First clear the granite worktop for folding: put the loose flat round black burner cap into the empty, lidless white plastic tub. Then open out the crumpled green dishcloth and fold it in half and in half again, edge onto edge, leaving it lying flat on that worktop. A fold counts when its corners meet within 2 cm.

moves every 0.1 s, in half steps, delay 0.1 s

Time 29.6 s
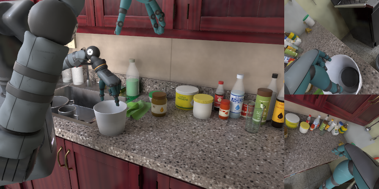C521 R500512412500600500596500529096t515488623i521606624m504606625r487607622l472604602e462505353 L467591473500600500422501562058t515503625i515404626m507456574r490460566l479461560e388565493

hold
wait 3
L500500497
hold
hold
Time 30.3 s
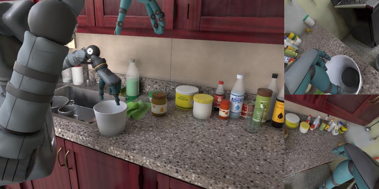C521 R499512412500600500596500529096t515488623i521606624m504606625r487607622l472604602e462505353 L467591473500600500422500562060t515504624i515402625m507456574r490460566l479461560e388565493

hold
Lm500500501
Lt500502500i502497500m499499510r500500503l501500501
Lt500505500i504495500m498487534r499498526l501502514
Lt500507499i505496500m497459547r496473551l499490538
Lt500506499i504496499m498446539r496448551l494460546
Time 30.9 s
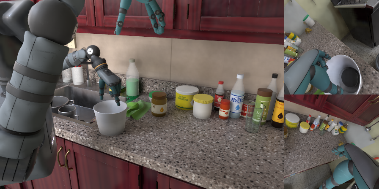C521 R499512412500600500596500529096t515488623i521606624m504606625r487607622l472604602e462505353 L467591473500600500422500562073t515509624i519398625m505444608r489458594l480463577e388565493

Li502497499m500456517r498437528l490438529
Li501497499l492446505
Lm500487499l499474495
Lr501494498l502490495
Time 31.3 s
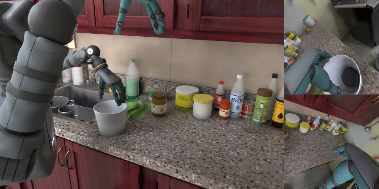C521 R499512412500600500596500529096t515488623i521606624m504606625r487607622l472604602e462505353 L467591473500600500422500562096t515512623i521395624m504399625r487396623l471401605e388565493

Lt500498501i500501501m500496500r500499499l501496497
L503498508500498500500l500497498
L512496521t500499500i500504501l500499500
L522492541500496500500t500497501r500504500l500502501
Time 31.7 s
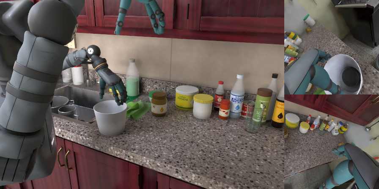C521 R499512412500600500596500529096t515488623i521606624m504606625r487607622l472604602e462505353 L468591476500600500421501561096t515511623i521398625m504395625r487395622l472396603e389565493

L528490559501494502500t500493502i500501500m500502500r500506500l500505503
L535490571501492502500t500495501m500503500r500502500l500501500
L540494578502492499500t500495500i500500499m500506500r500505500l500501500
L540504581502492499500t500493500i500505499m500510500r500505500l500505502
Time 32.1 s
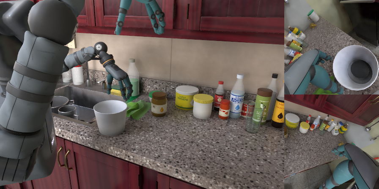C521 R500512412500600500596500529096t515488623i521606624m504606625r487607622l472604602e462505353 L476589491500600499418500557088t515504625i521404627m504398625r487400622l473402606e398564496

L537516580502492499500t500496500m500511500r500506500l500506502e549494505
Re502500503 L536530576502492499500t500493500m500511500r500505500l499505502e546494504
L535542571502492499500t500497500i501506499m500505500r500506500l499503501
L534550570502492499500t500492499i501509499m500505500r500510500l499503500
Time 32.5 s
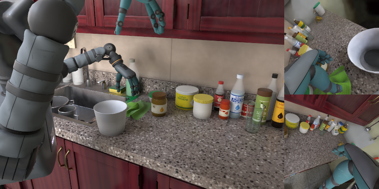C521 R499512412500600500596500529096t515488623i521606624m504606625r487607622l472604602e462505352 L485597511500600499414500552070t515497625i521411626m504411625r487409622l473413610e409564497

L533554568502492499500t500491500i500509500m500505500r500506500l500502500
L528554559503494500500t500491500i500504500r500505500l500500499
L524556547503496500500t500496500i500504500m500505500r500505500l499498498
L517548532t500497500m500505500r500505500
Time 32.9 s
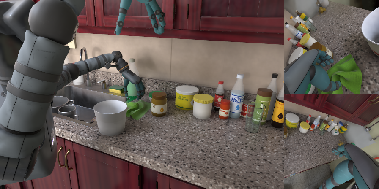C521 R500512412500600500596500529096t515488623i521606624m504606625r487607622l472604602e462505352 L491608523500600499412500548056t515488625i521418626m504416625r487415622l473416611e422566496

L510536520t500500499i500501500m500501500r500505500l499493498
L503522508t500494500i500503500m500501500l500498499
Lt500499500i500501500m500502500l500505500
L498498497t500496500i500503500
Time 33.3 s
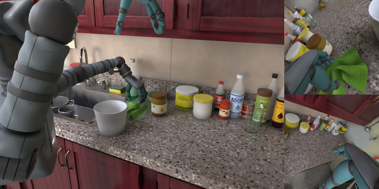C521 R499512412500600500596500529096t515488623i521606624m504606625r487607622l472604602e462505352 L493614526500600500412500548049t515484624i521421625m504419625r487420622l472415609e427568494

Lt500501500i500499500
Lt500501500i500499500
hold
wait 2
L495496494
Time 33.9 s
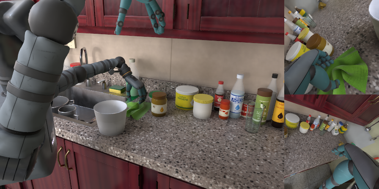C521 R499512412500600500596500529096t515488623i521606624m504606625r487607622l472604602e462505352 L493614526500600500412500548050t515485624i521421625m504421625r487420622l472419609e428568494

hold
hold
hold
L499512496
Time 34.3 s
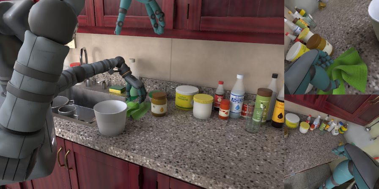C521 R499512412500600500596500529096t515488623i521606624m504606625r487607622l472604602e462505352 L493613526500600500412500548050t515485624i521421625m504421625r487420622l472419609e427568495

L501526494
L499532493
L498532494
L499530496
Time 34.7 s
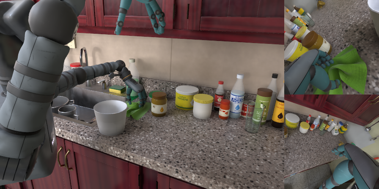C521 R499512412500600500596500529096t515488623i521606624m504606625r487607622l472604602e462505352 L493621526500600500412500548050t515485624i521421625m504421625r487420622l472419609e427571494

L499528496
L496516495
hold
hold
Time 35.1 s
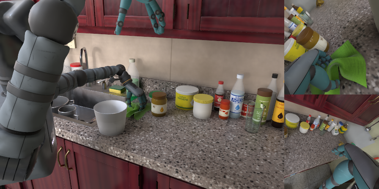C521 R499512412500600500596500529096t515488623i521606624m504606625r487607622l472604602e462505352 L493624526500600500412500548050t515485624i521421625m504421625r487420622l472419609e428572494

Lm499500500
Lt500495500i500505500m500505500r500505500l500505500
Lm500505500
Li500505500m500505500r500505500l500505500
Lt500496500i500505500m500505500r500505500l500505500
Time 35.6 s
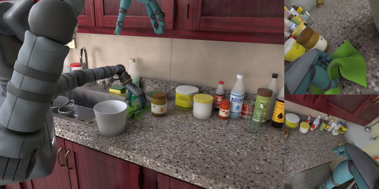C521 R499512412500600500596500529096t515488623i521606624m504606625r487607622l472604602e462505352 L493624526500600500412500548041t515481624i521425625m504425625r487425622l472423609e428572494

L499498496t500496500i500505500m500505500r500505500l500505500
Lt500496500i500505500m500505500r500505500l501505500
Lt500496500i500505500m500505500r500505500l501505500
Lt500496500i500505500m500505500r500505500l500505500
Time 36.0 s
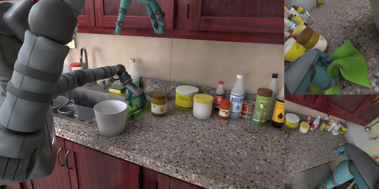C521 R499512412500600500596500529096t515488623i521606624m504606625r487607622l472604602e462505352 L493624526500600500412500548030t515477624i521431626m504431625r487431622l473430609e428572494

Lt500496500i500506500m500505500r500505500l500505500
Lt500495500i500506500m500505500r500505500l500505500
Lt500495500i500506500m500505500r500505500l500505500
Lt500495500i500506500m500505500r500505500l500505500
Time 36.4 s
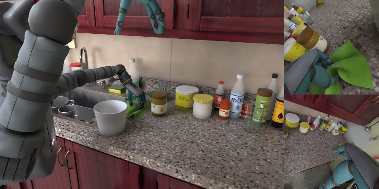C521 R499512412500600500596500529096t515488623i521606624m504606625r487607622l472604602e462505352 L493624526500600500412500548018t516471625i521438626m504438626r487437622l472436609e428572494

Lt499495500i500506500m500505500r500505500l500505500
Lt499495500i500506500m500506500r500505500l500505500
Lt500495500i500506500m500506500r500505500l500505500
Lt500494500i500507500m500506500r500505500l500505500
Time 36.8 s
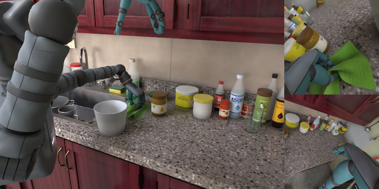C521 R499512412500600500596500529096t515488623i521606624m504606625r487607622l472604602e462505352 L493624526500600500412500548006t515466625i521445626m504445626r487444622l472442609e428572494

Lt500494500i500507499m500506500r500505500l500505500
Lt500494499i500507498m500506499r500506500l500506500
Lt500492499m500506499r500506500l501506500
Lt501493498i499504498m500503498
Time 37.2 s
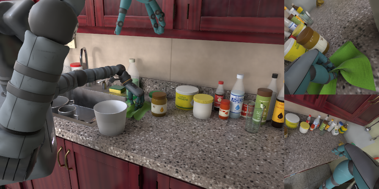C521 R499512412500600500596500529096t515488623i521606624m504606625r487607622l472604602e462505352 L493624526500600500412500548000t515464626i522448626m504449627r487450622l472449610e428572494

Lt501488497i499507498m500504498
Lt502483495i498510497m501505497
hold
Li499511496
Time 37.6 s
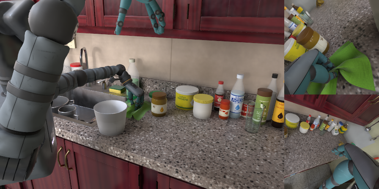C521 R499512412500600500596500529096t515488623i521606624m504606625r487607622l472604602e462505352 L493624526500600500412500548000t514463626i521449626m504448627r487452622l473451609e428572494

Lt502483494m500506497
hold
Lm500507497
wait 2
R499502496 L496496495
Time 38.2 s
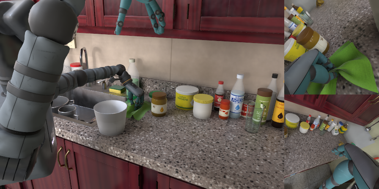C521 R499512412500600500596500529096t515488623i521606624m504606625r487607622l472604602e462505352 L493624526500600500412500548000t515464626i522450626m504449627r487452622l473451609e428572494

R505508494506496501500t500503501i500498501m500499500r500498500l500499501 L495482494499498498500
R513516490511492501500t500509503i500495502m500497501r500495500l500497502 L495460491498496497500
R521526484517490502500t500504501i500496501m500495500r500496500 L495436486498494494500
R525534480521488504500t500509502i500495501m500496500r500495500l500496502 L494416482497492492500e466470509
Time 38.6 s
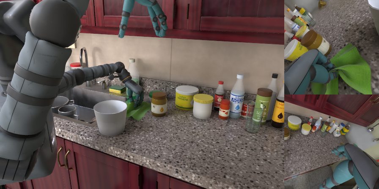C521 R503517411498600509594498534092t515494625i521599626m504602626r488602622l472602604e467506344 L493614525503600499411503545000t515464626i522450626m504449627r487452622l473451609e424570495

R526536482524486504500t500500499i500501500m500500499r500498500l500499500 L494406476495490491500
R526536485524484504500t500503500i500502499m500496500r500495500l500497501 L495402471495488491500
R526536485524484504500t500501499m500495500r500495500l500501500 L497408457496486488500
R528536484524486504500t500503500i500499499r500495500l500496502 L501414443496484485500
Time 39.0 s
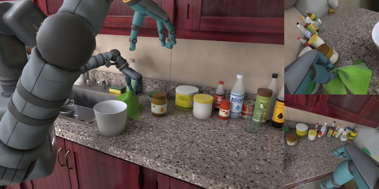C521 R509524409493597524590495544085t515497625i521596627m504599625r488597622l472599605e476512328 L493596518510599496408511537000t515464626i522450626m504449627r487452622l473451609e413565497

R526536482524486504500t500504500i500496499m500495500r500495500l501495503 L504422434495482484500
R526536482522486503500t500504500i500497498m500495500r500495500l501494503 L506426427493482485500
R528536484522486503500t500504500i500506498m500495500r500495500l500495502 L507428424493482485500
R529536485524486504500t500504500i500512498m500495500r500495500l500494502 L508428423495480484500
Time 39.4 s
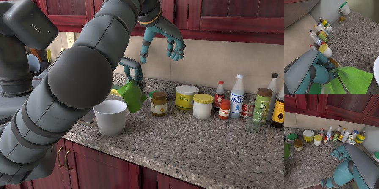C521 R516533406486590542584489553077t515502625i521597626m504592625r488590622l472592608e483523317 L495577501524597495406525522000t515464626i522450626m504449627r487452622l473451609e404563496

R531536484524486504500t500504500m500495500r500495500l500497501 L511430423496480488500
R528536484522486503500m500495500r500495500l500494501 L513430422495480491500
R529538485521486504500t500503500m500495500r500495500e516550472 L515430422498478494500
R529538485522484506500t500506500m500495500r500495500l500494500e516550475 L517430421499478498500e547472499
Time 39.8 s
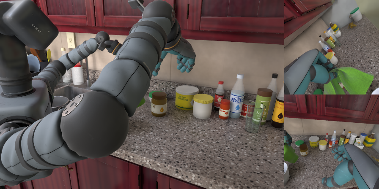C521 R522540404479582553579483559074t515506625i521604625m504587625r488585622l472586609e487535309 L498563487530595498405531508000t515464626i522450626m504449627r487452622l473451609e406561496

R529536485524484504500t500509500m500495500r500495500l500496500 L520432421499478498500e560462496
R528536484522486503500t500505500m500495500r500495500l500496500 L520432421499478498500e568454490
R528538484522486503500t500503500m500495500r500495500l500496500 L520434421498476501500
R527536486521486504500t500503500m500495500r500495500l500495500 L520436418498474501500
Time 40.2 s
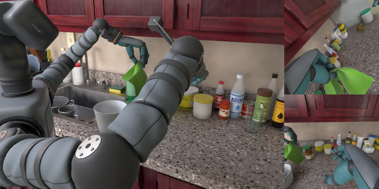C521 R528548402470571563573474564064t515513625i521604625m504581625r488579622l472581609e491547304 L503549470531595503405531491000t515464626i523450626m504449627r487452622l473451609e420551494

R521530488518490504500m500495500r500496500 L518440415498472501500
R514520492514492502500t500503500m500495500 L518444415498468504500
R505510494t500503500 L514452421498468504500
R500504497503498500500t500503500 L510462429498470504500e555434434
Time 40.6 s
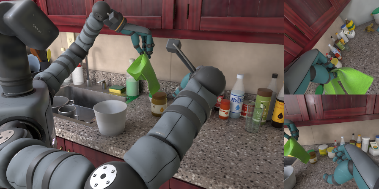C521 R532553400464564568569469565058t515516625i521604625m504575625r488575622l472577609e492554304 L508536452527596509409528469000t515464626i523450626m504449627r487452622l473451609e437536483

Rt500501500i500496501r500507500l500505500 L507472444498476504500e534442443
Rt500510498i500491502m500497499l500507500 L505480464500484503500e517456457
Rt500501500i500496501m499500500r500499500l500499500 L501490484e507478477
Rt499500500i500494500m500501500 L498498497500498500500
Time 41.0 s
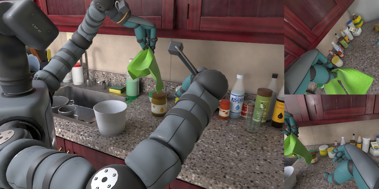C521 R532553400464563568569469565049t515521624i521597626m504573625r488578622l472580609e493554304 L509532443523597512413526457000t515464626i523450626m504449627r487452622l473451609e441526474

Ri500492499l500496500
Rt500499500i500491499l500498500
Ri500491499
Ri500489500
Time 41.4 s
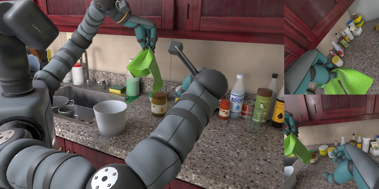C521 R532553400464564568569469565046t515519624i521587625m504575625r488575622l472577609e493554304 L509532444523597512414526457000t515464626i523450626m504449627r487452622l473451609e441526474

R494498499i500488500 L497500502
R493498501t501508499i500497500m500497500
Rt500499500i500499500m500499500 L497500502
Rt500499500i500499500
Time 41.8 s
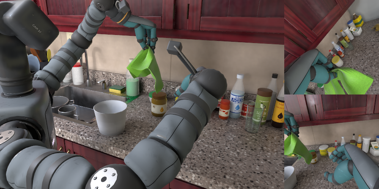C521 R531552400464564568569469565038t515523624i521579625m504573625r488575622l472577609e492554304 L509532444523597512413526457000t515464626i523450626m504449627r487452622l473451609e441526474

Ri500495500m500501500
Rt500498500m500501500
hold
hold
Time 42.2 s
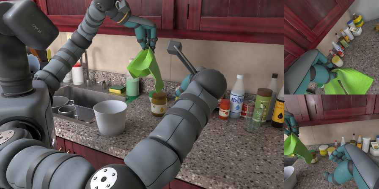C521 R532552400464564568569469565040t515519624i521575625m504574625r488575622l472577609e492554304 L509532444523597512413526457000t515464626i523450626m504449627r487452622l473451609e441526474

hold
hold
hold
hold
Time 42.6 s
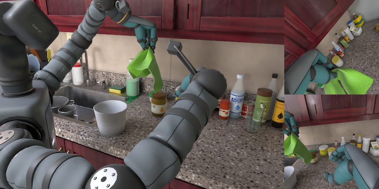C521 R532552400464564568569469565040t515519624i521574625m504574625r488575622l472577609e492554304 L509532444523597512413526457000t515464626i523450626m504449627r487452622l473451609e441526474

hold
hold
hold
hold
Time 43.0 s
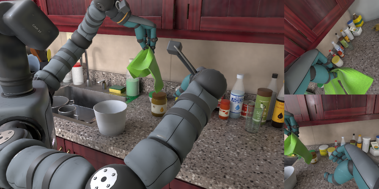C521 R532552400464564568569469565040t515519624i521574625m504574625r488575622l472577609e492554304 L509532444523597512413526457000t515464626i523450626m504449627r487452622l473451609e441526474

hold
hold
hold
hold
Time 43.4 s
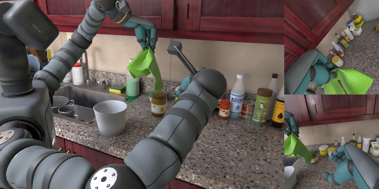C521 R532552400464564568569469565040t515519624i521574625m504574625r488575622l472577609e492554304 L509532444523597512413526457000t515464626i523450626m504449627r487452622l473451609e441526474

hold
hold
hold
hold
R491496502502506499500 L498500501500496500500
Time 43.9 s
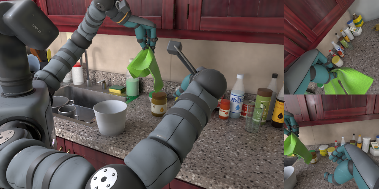C521 R532552400464564568569469565040t515519624i521574625m504574625r488575622l472577609e492554304 L509532444523597512413526457000t515464626i523450626m504449627r487452622l473451609e441526474

R486494505504514499500 L501500504500492500500e499490493
R479490509506522498500 L504498505500486500500e496484488
R474488512508528497500 L504498505499482498500
R471486515509530495500 L505500506500480500500e505484481
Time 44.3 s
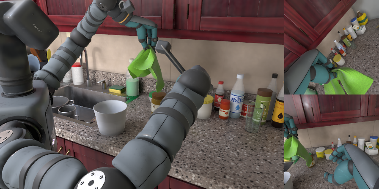C521 R528550403479560577579464550040t515519624i521574625m504574625r488575622l472577609e488551299 L510532445522597514419526447000t515464626i523450626m504449627r487452622l473451609e441524472

R472486516512530496500 L508500507500480500500e500480477
R475488514510528497500 L508500507500482500500e501482479
R476490511509522498500e476454498 L505500506500484500500e502486480
R477492513507518499500e485466504 L502498506500486500500e502486483
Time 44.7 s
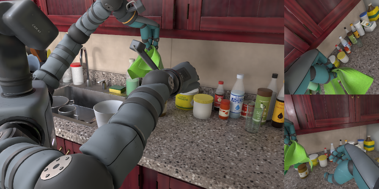C521 R523548406495555584586459531040t515519624i521574625m504574625r488575622l472577609e482542296 L512532447519597517427526437000t515464626i523450626m504449627r487452622l473451609e441519467

R475492514507522499500e502488509 L505498506500484500500e502486480
R475488517510530497500e517502515 L508500507500480500500e503484475
R473484521514534495500 L508500507502478499500e508486471
R472480522514534495500 L508498507500478497500e509488470
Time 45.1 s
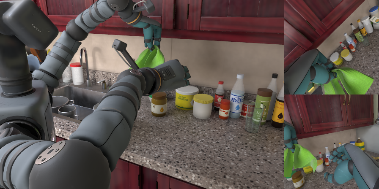C521 R519546409513549586589456512040t515519624i521574625m504574625r488575622l472577609e484540299 L514532448517597520436526428000t515464626i523450626m504449627r487452622l473451609e441516462

R472480522515534496500 L507500509499478498500e511488469
R473484524513534497500 L507500509500478500500e514490466
R471484525512534496500 L507500509500478500500e520494467
R469484522512536496500 L509500508500476500500e523498467
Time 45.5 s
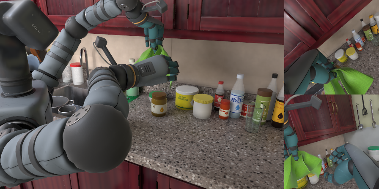C521 R514541415539539583586453481040t515519624i521574625m504574625r488575622l472577609e488532313 L517532450513597522451526417000t515464626i523450626m504449627r487452622l473451609e443514455

R465486517512536496500 L509500508500476500500e522496463
R463484511512534496500 L508500507500478500500e519498462
R466488511512532496500e480452592 L506498508502480499500e521502466
R479492519510528497500e469456585 L505498506502482499500
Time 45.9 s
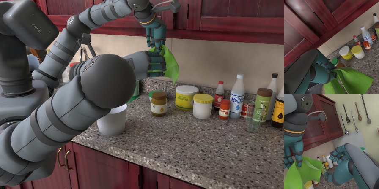C521 R508538417558531575578454459040t515519624i521574625m504574625r488575622l472577609e487521334 L519532452510597524464526410000t515464626i523450626m504449627r487452622l473451609e447513448

R498498527506520498500e473468566 L502500503500488500500
R515506529e486486541
R519508521e499500521
R509506508
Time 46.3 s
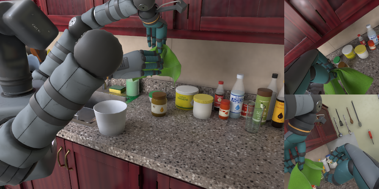C521 R510539423565528571574454451040t515519624i521574625m504574625r488575622l472577609e483517344 L520532453508597524469526409000t515464626i523450626m504449627r487452622l473451609e449513446

hold
L496498498
hold
R499498498
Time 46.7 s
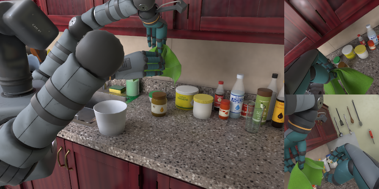C521 R511539423565529571574454451040t515519624i521574625m504574625r488575622l472577609e483517345 L519532453508597524469526409000t515464626i523450626m504449627r487452622l473451609e449513446

hold
hold
hold
hold
hold
